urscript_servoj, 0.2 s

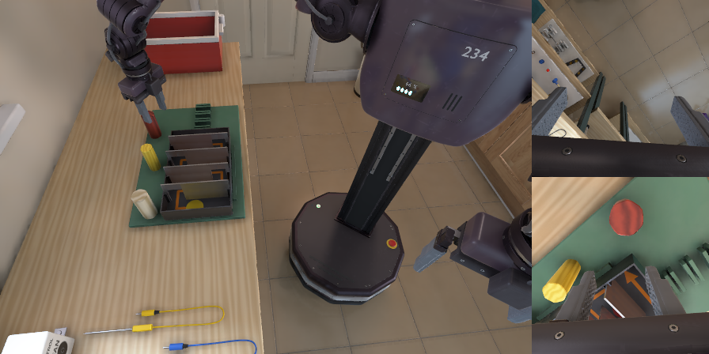R joints 5 117 -34 91 -60 26 -6, 326 -617 959, 0 1 -100, -100 -8 0, 52. L joints 139 32 -122 108 -75 38 159, 451 149 1107, 0 0 -100, 0 100 0, 110. Torso joints 728. Base. Camera 690 -22 1500, -50 -31 -80, -54 84 1
servoj([0.0795, 2.0366, -0.5955, 1.5888, -1.0530, 0.4599, -0.1042]) # right
rq_move(135) # right
servoj([2.4304, 0.5594, -2.1261, 1.8818, -1.3161, 0.6557, 2.7748]) # left
rq_move(0) # left
set_torso([0.728])
set_base([0.000, 0.000, 0.0000])

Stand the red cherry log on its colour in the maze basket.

servoj([0.0162, 1.9914, -0.5668, 1.4342, -1.0754, 0.4899, -0.0756]) # right
set_base([0.000, 0.000, 0.0001])
